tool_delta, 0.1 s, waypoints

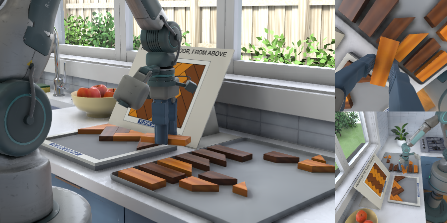R -16 313 1195, 0 100 -2, -40 -1 -92, 39. Base. Camera 379, 0 20 98, 100 1 0

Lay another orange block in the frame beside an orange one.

R386465500500499471496 B501499500
